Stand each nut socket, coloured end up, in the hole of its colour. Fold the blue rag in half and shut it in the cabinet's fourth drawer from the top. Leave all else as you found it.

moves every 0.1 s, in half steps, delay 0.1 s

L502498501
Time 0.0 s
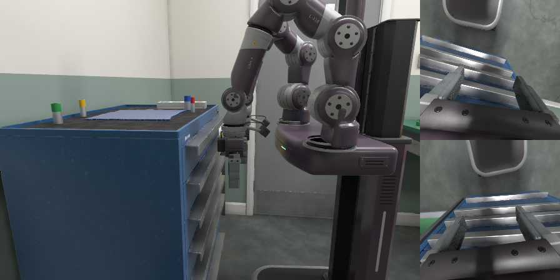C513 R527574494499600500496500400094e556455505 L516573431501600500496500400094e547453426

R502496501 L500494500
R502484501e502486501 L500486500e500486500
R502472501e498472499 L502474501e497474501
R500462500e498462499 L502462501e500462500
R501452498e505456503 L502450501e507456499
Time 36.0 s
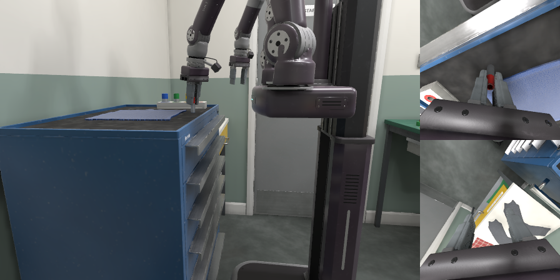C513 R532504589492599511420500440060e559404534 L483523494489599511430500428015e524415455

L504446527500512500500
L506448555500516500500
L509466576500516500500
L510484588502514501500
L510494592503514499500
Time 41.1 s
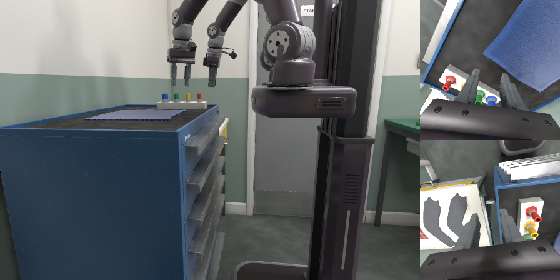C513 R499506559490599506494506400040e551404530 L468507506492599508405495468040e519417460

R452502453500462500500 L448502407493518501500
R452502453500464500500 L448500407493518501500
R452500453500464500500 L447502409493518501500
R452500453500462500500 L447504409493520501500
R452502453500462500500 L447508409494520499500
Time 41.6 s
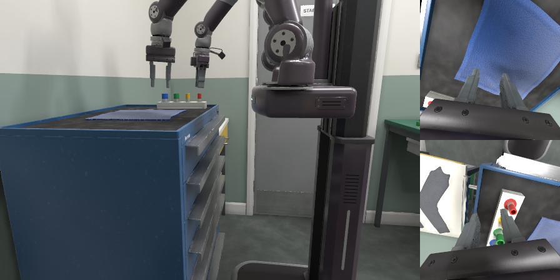C513 R485507547490599504528506404040e542406529 L454508482493600504401494485040e513417451

R452502453500462500500 L449516410494518499500
R450502453500462500500 L448524411495518502500
R452502453500462500500 L449530414495520502500
R451502455501462498500 L452532418496518500500
R451504455503464499500 L461528431497514501500
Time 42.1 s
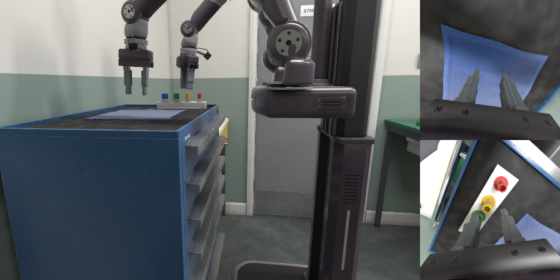C513 R472508535491600501560507420040e532409527 L440514459495600502400495503040e503421443

R453508456500464500500 L471522450497512501500
R454510457500462500500 L487512473
R454512457500462500500 L497504492
R454514457500464500500
R456516458501464498500
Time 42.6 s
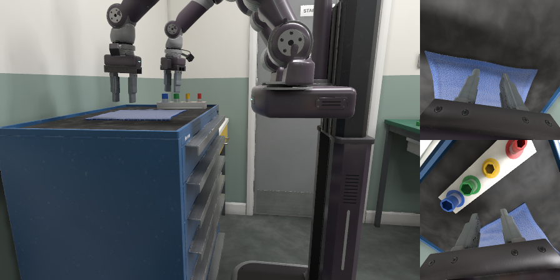C513 R458511523493600500583506445040e521415523 L435518450495600501401495510040e497425439

R454518457503462499500
R454520459502462501500
R455520460500464500500
R457520461501464498500
R463516466500470500500
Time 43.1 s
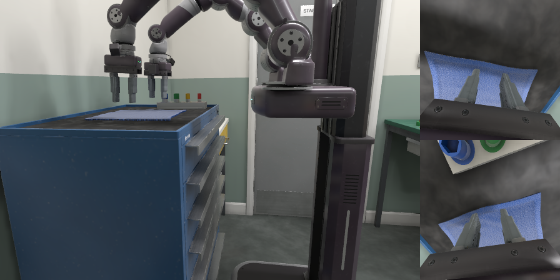C513 R446516511495600500597505477040e509424517 L435518450495600501401495510040e497425439

R474512476500478500500
R487506487499488502500
hold
R502498501
hold
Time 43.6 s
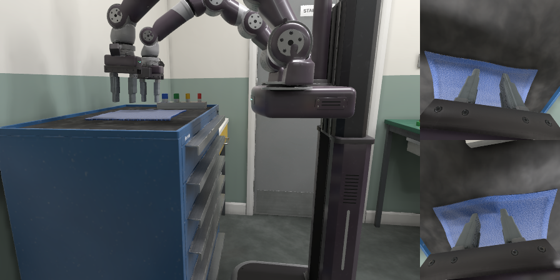C513 R441518507495600499599505491040e504430514 L435518450495600501401495510040e497425439

hold
hold
R504498502
L504498502
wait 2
R502498501
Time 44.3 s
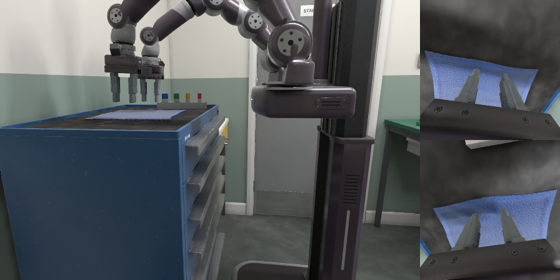C513 R441518507495600499599505491040e504430515 L435518450495600501401495510040e498425439

hold
R503508504501500498500 L504510502
R503524508500500496500 L509534504499500497500
R503534513501500494500 L511550505499500493500
R502536514501500494500 L511552505499500493500
R502528510 L510540503
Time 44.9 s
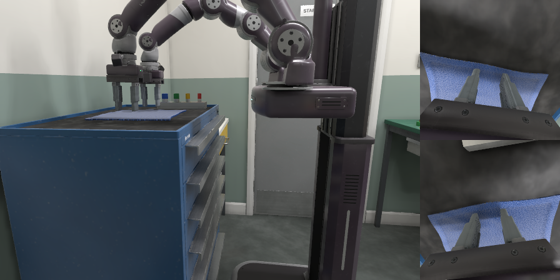C513 R441524509499600500600501491040e502433515 L436526451498600500400498510040e495428440

R503516504501500498500 L508522502499500497500
R504506500 L506506501
R504504500 L504502500
L502502501
R502504501 L500502500
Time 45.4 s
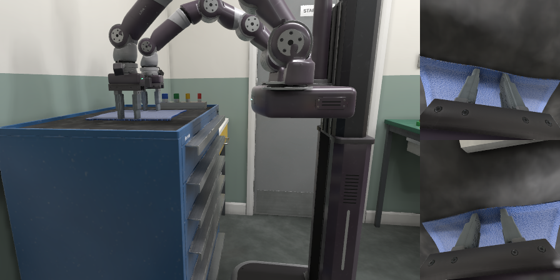C513 R441527510500600500600500491040e500435515 L437530451500600500400500510040e493431440

R502504501500500500490 L502504501500500500490
R504504500
R506506501501500498490 L504504500500500500490
R507504499
R507504499500500500490 L507504499500500500490
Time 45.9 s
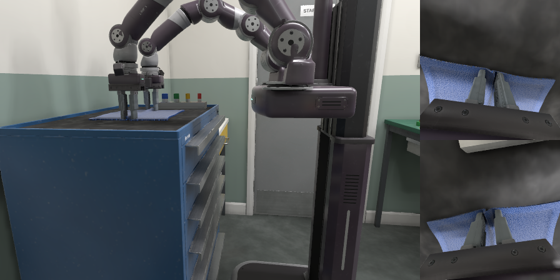C513 R441527510500600501600500491021e500435515 L437531451500600500400500510020e493431440

hold
R508504502499500497494 L507504499500500500494
R508506502499500497494 L507504499500500500494
R506506501
R506504501
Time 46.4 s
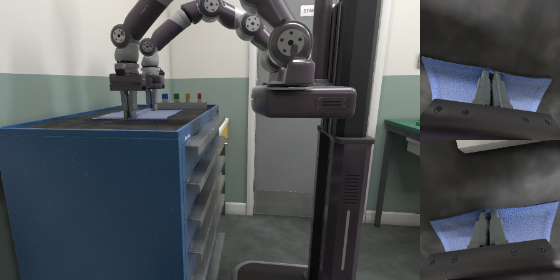C513 R442527510500600500600500491008e500435516 L438530451499600500400499510008e493430440

L504504500
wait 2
R504476500500500504500 L504476500500500504500
R503446499499500511500 L504444500502500510500
R502412501498500517500 L503412499504502515500
R502392501498500521500 L503394499504502520500
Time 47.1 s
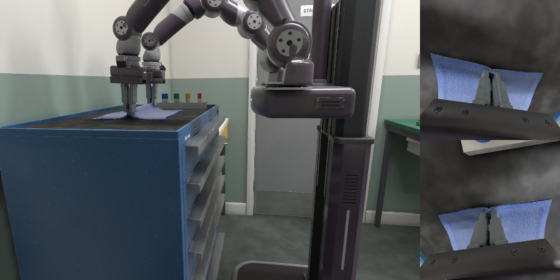C513 R442520510494600499599505491008e503431516 L438523451494600501401494510008e497426440

R500386500498500521500 L502386501504500522500
R500390500498500521500 L502390501505500521500
R509410500499500520500 L513410497504500518500
R526436497498500517500 L529438496502500514500
R554492496 L554492496501500507500
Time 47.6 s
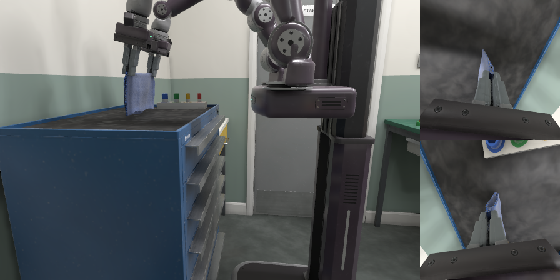C513 R443493510475597498596525491008e520415517 L440496451475597505404475509007e515412436

R576544496498500499500 L573546492
R581572494 L578574492
R580578493500500496500 L578580492500500496500
R577580494 L575582493
R576580496499500497500 L573580492
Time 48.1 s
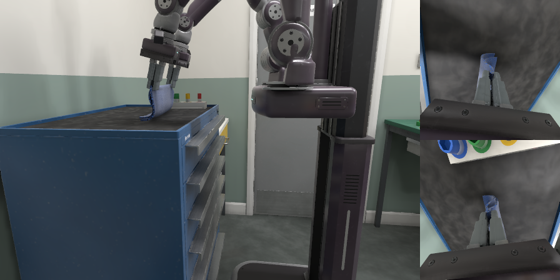C513 R462507508474597497596526490008e531410517 L459510449474596506404474509007e526409434

R572572496 L571572493501500498500
R565560495499500497500 L565562495
R558546496499498497500 L556548495
R548532497499498497510 L546534494499502497511
R532516498498500499500 L531516496
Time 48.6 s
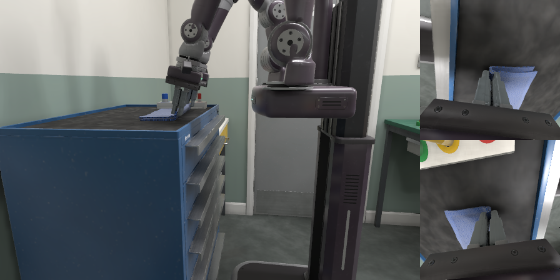C513 R479524506476597496597524491009e532412516 L476527447475597506404475509007e526412435

R519504498500500500516 L519502498500500500521
R515496496500500500500 L516496499
R517490497500500500506 L516490499500500500506
R516472499 L514472498
R513450500 L514452498
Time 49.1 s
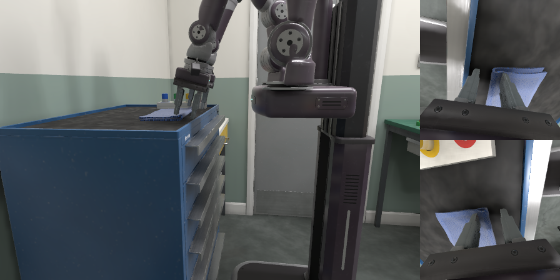C513 R484524506476597496597524491040e534412516 L481527446476597506404475510040e529412434

R516428499 L516428499
R517414497 L521414499
R517422497 L518422500
R513442497 L513444500
R503470499 L504470500
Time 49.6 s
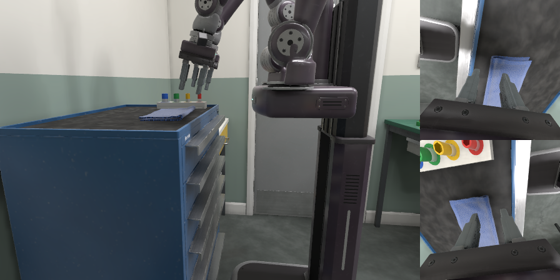C513 R489506505475597496597524491040e551405519 L485508446475597506404475510040e547405430

R498490499 L500490500
hold
R500500500
Re492494498
hold
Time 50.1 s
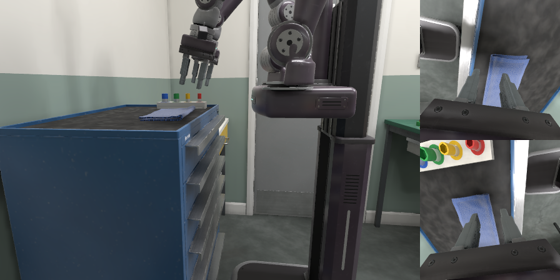C513 R489503505476597496597524491040e554404520 L485506446476597506404475510040e550404429

B497500500
B487501500
B474502499
B461502499
B450503499
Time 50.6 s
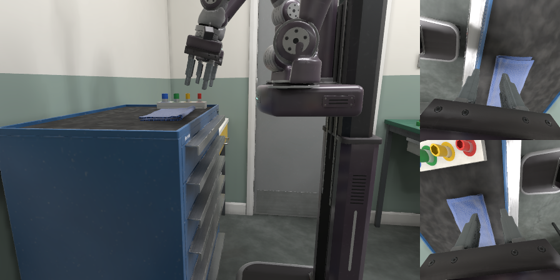C513 R495504504476597496597523490040e559403519 L491507445476597506403476510040e555404428

B442503499
B439504499
B439504499
B442504498
B447503498
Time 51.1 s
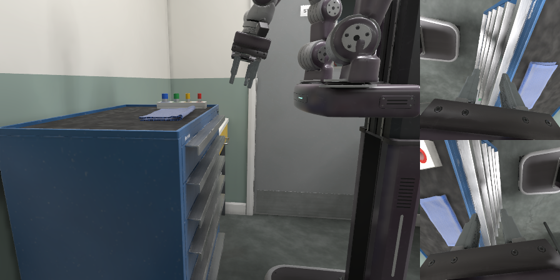C513 R528503498476597496597524490040e588403512 L524506438476597506404475510040e584404422

B456502499
B468502500
B481501500
hold
hold
